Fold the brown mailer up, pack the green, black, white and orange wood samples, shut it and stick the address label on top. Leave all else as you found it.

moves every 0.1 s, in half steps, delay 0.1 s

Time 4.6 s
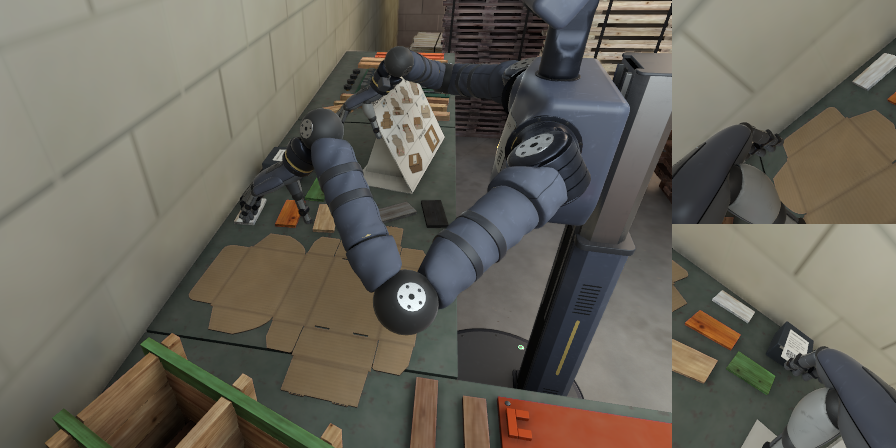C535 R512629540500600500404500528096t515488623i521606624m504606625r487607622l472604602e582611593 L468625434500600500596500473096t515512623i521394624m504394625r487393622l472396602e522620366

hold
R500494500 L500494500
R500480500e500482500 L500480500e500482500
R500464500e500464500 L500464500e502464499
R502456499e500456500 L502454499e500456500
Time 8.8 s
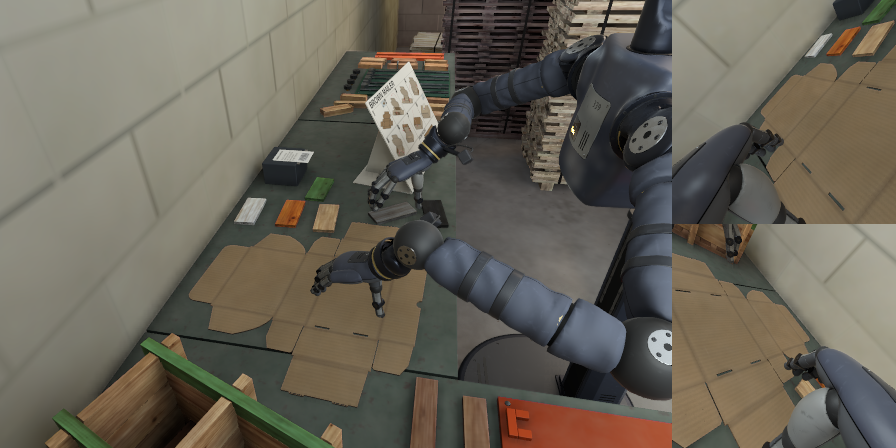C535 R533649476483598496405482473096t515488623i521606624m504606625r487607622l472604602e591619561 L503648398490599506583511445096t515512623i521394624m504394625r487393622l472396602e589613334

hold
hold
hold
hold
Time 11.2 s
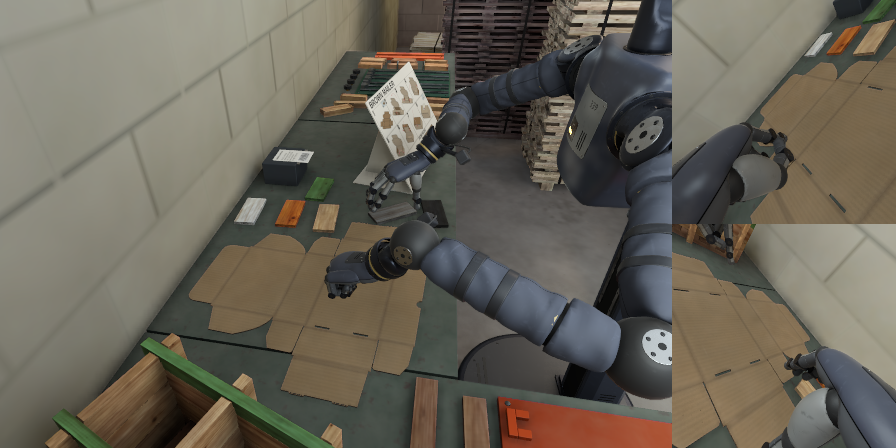C535 R532650477483598495405483473096t520491624i521607624m504607625r487607622l472604602e591619561 L502649399491599506583511445000t533421595i528394624m505460564r490462559l478463555e589614334

Rt530589456i505532475m500537481r496525486l491512490 Li500496497
Rt495574457i503518483m500529481r496526482l489518483 Li500496497
Rt481545473m501515488 Li501496497
Rm501503497r499505496l496505495 Li501496497
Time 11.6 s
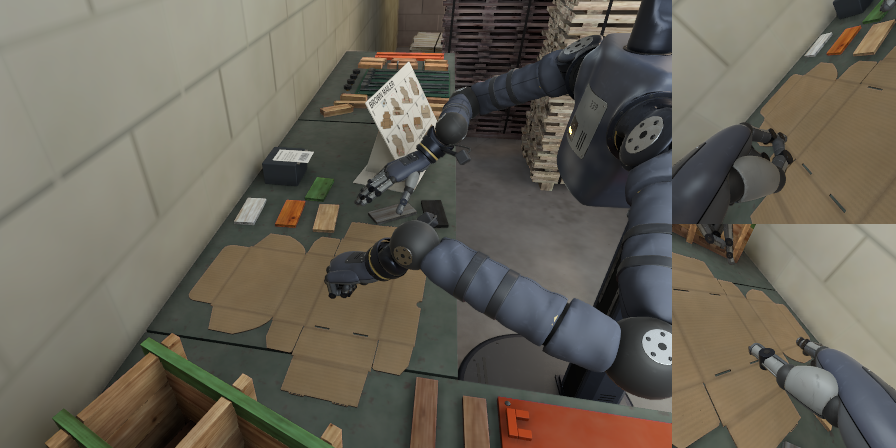C535 R532650477483598495405483473046t575583587i526641600m504647608r484634608l465614596e591619561 L502649399491599506583511445000t532422594i528394624m505460564r490462559l478462554e589614334

Rt492503501i501499501m500486511r500495504l499502498 Li501496497
Rt492493511i502490509m500434521r502466518l501486510
Rt486485516i503481514m501396489r505416506l508446514 Li500496497
Rt478480514i502475516m501410452r507404464l515420487 Li500496497
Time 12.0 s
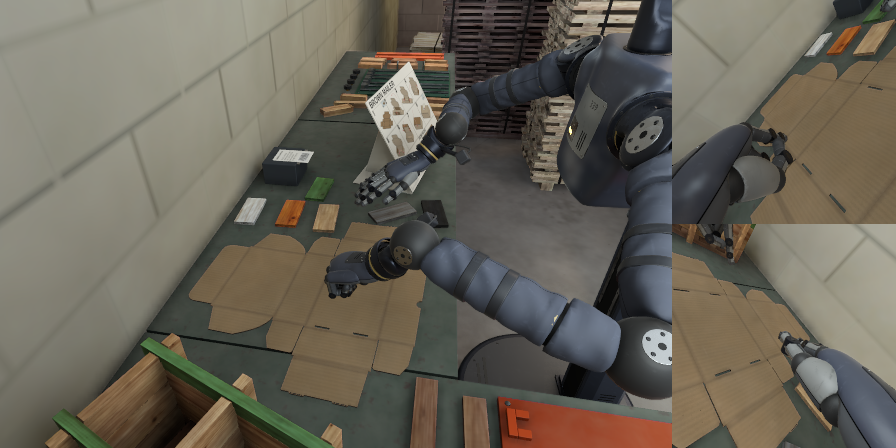C535 R532650477483598495405483473019t557599580i527636605m504630619r483631610l461618591e591619561 L502649399491599506583511445000t532422594i528394624m505460564r490462559l478462554e589614334

Rt481485508i501482509m502455441r506435439l514435459 Li500496497
Rt488490505i500492503l511471453 Li501496497
Rt495497501i500496501r500500480l504497473
Rt499498500i500502498m500500496r500501495
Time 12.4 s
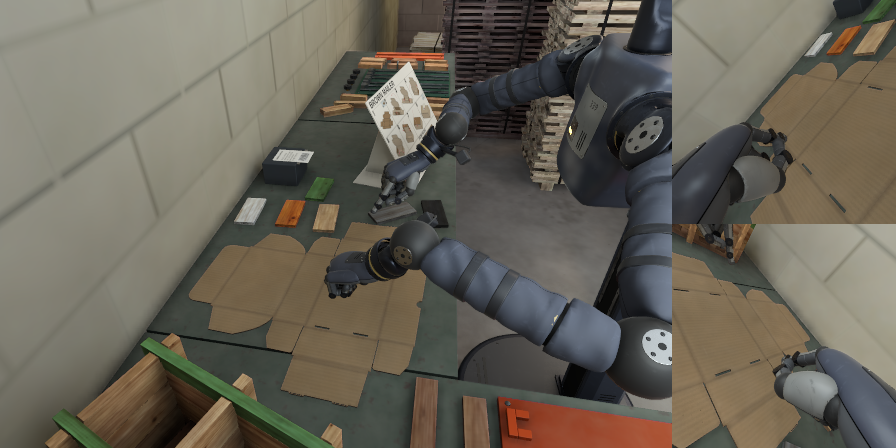C535 R532650477483598495405483473000t535580595i528608623m506540568r490537564l477536564e591619561 L502649399491599506583511445000t532422594i528394624m505460564r490462559l478462554e589614334

R498510501498498501500t500499499i501504497 L501508492501504502500
R498542504498492504500t500499500i501505497l500500499 L501530465504516505500
R497570505498488507500i501505497 L502548441507524505500
R495580507497486508500t499500500i500504497 L499554432509526508500
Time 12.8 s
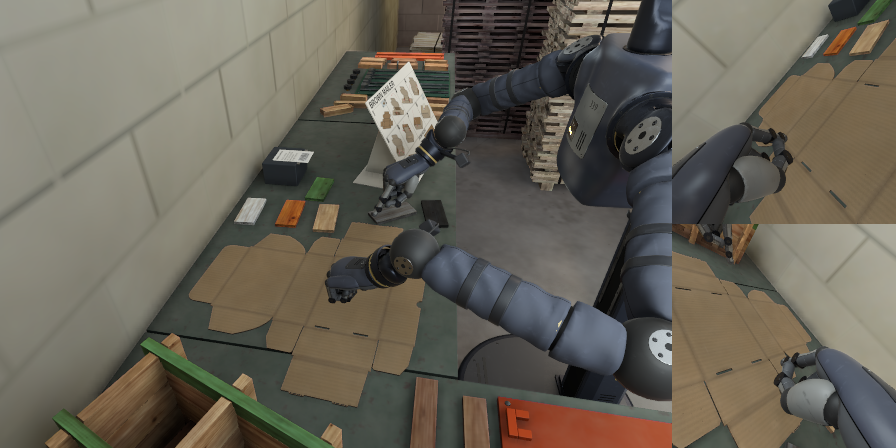C535 R532654477482598494406481470000t534578595i528606624m506540564r490538559l478537555e593621562 L502652395490599507579513440000t532422594i528394624m505460564r490462559l478462554e591612332

R495582507497486508500i500504497 L497556432508528509500
R495582507497490505500i500504497e528522505 L496560434508530509500
R497576505498492504500 L497564444509528508500
R500556503 L496570461505520506500
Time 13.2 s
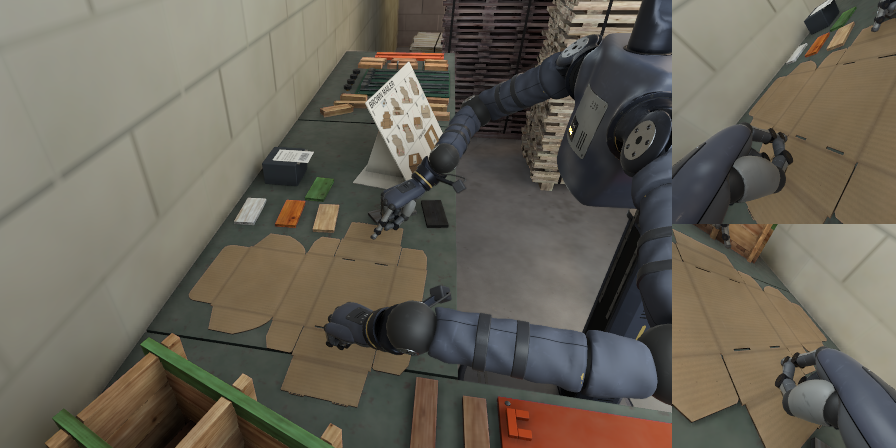C535 R530672478478597490411476462000t533578595i528606624m506540564r490538559l478537555e601627564 L502664381487598516564521426000t532422594i528394624m505460564r490462559l478462554e596614330

R500532500 L497568479501514504500
R500516500i501503498 L498538491501508502500
Ri501502498
R498512501i502501497 L497502500
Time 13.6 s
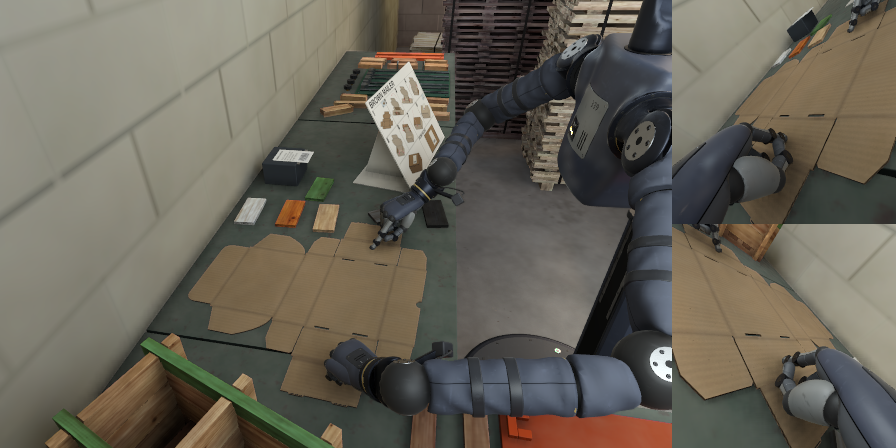C535 R530679478475596489412473460000t533578595i528609623m506540564r490538559l478537555e604630563 L501677375486597522554526420000t532422594i528394624m505460564r490462559l478462554e595622336

hold
Ri501500497
Ri501498499e509518489
Re530540480
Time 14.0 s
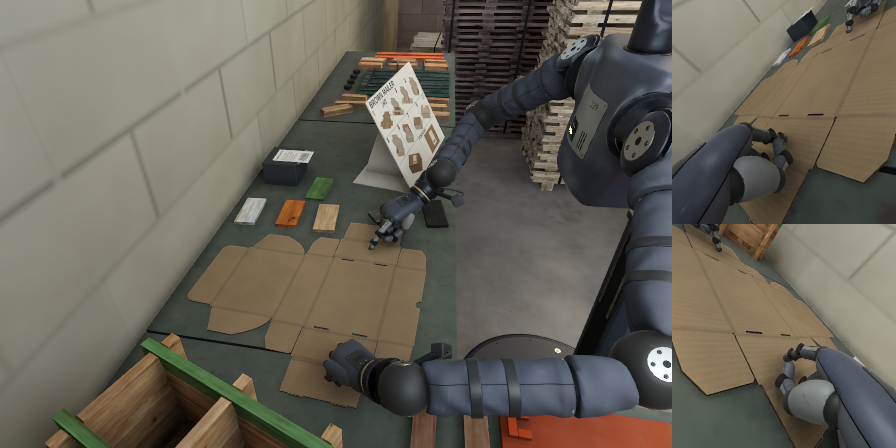C535 R530680479475596489412473460000t533578595i529613619m506540564r490538559l478537555e604630563 L501677375486597521554526420000t532422594i528394624m505460564r490462559l478462554e595622336

R502502499i500497501e539550472
Re541550468
Ri500496502e541550462
Re543550458
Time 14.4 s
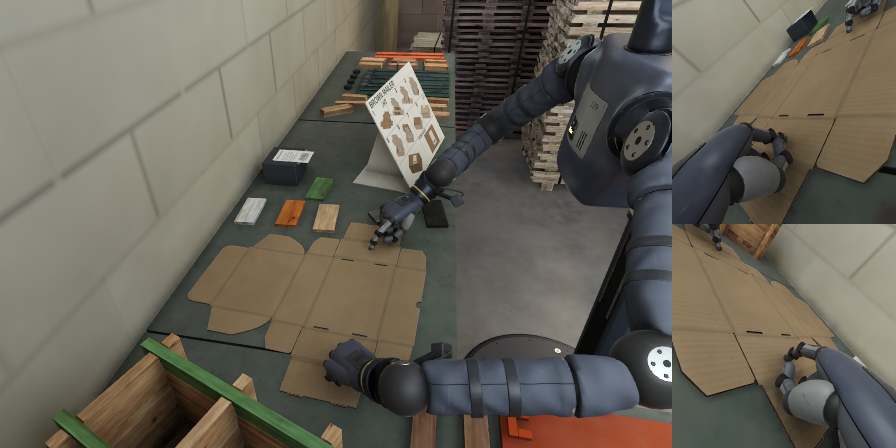C535 R530680478476596489412474460000t533578595i529612618m506540564r490538559l478537555e612640558 L501677375486597521554526420000t532422594i528394624m505460564r490462559l478462554e595622336

Ri501496503e542548453
Ri501496503e541546446
Ri500495503e541544441
Ri500496502e539540435
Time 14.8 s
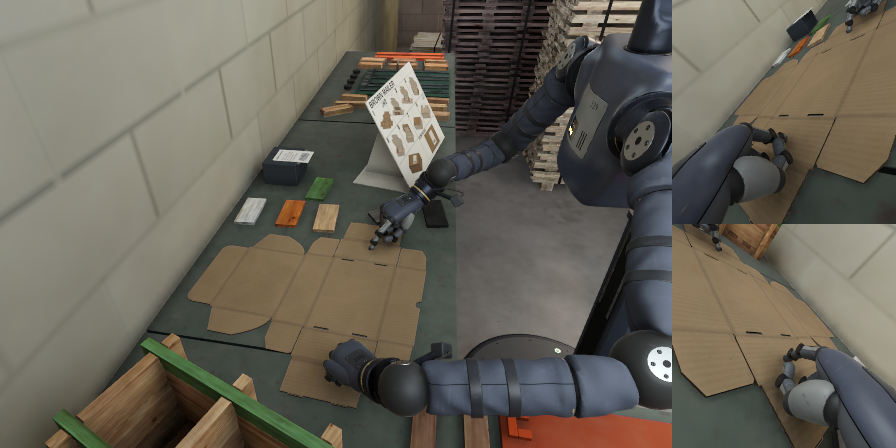C535 R530680478476596489412473460000t533578595i529612620m506540564r490538559l478537555e621650548 L501677375486597521554526420000t532422594i528394624m505460564r490462559l478462554e595622336

R500506500i500495502e531530441
Ri500495502e517516467
Ri500494502
hold
